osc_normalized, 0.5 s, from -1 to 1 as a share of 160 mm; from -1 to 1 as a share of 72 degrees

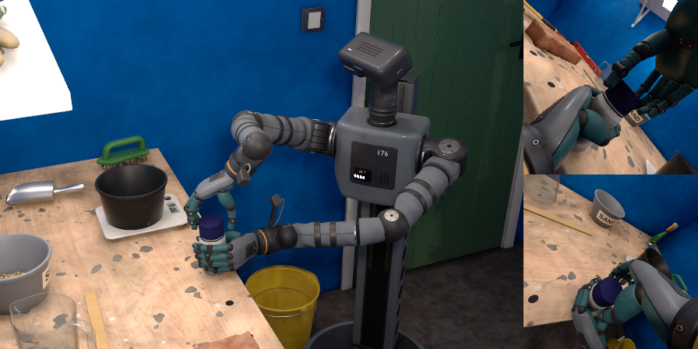R 554 -258 1008, 0 0 -100, 29 -96 0, 67, tips 15 6 124, 21 88 125, 4 88 125, -12 89 121, -27 91 109. L 560 -292 950, 28 -96 1, -95 -28 -12, 21, tips 17 -26 122, 21 -69 123, 1 -56 124, -13 -59 120, -27 -71 109. Camera 1789 399 1868, -81 -35 -47, -39 92 0

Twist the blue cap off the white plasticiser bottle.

[-0.004, -0.006, -0.072, 0.000, 0.000, 0.000, -0.33, 0.001, 0.003, 0.000, 0.000, -0.015, 0.000, 0.000, -0.018, 0.000, 0.000, -0.009, 0.000, 0.000, -0.009, 0.000, 0.000, 0.000, -0.002, 0.001, -0.002, 0.000, 0.88, -0.006, -0.006, -0.005, 0.000, 0.000, 0.000, 0.000, 0.000, 0.000, 0.003, 0.009, 0.003, 0.000, 0.000, 0.000]
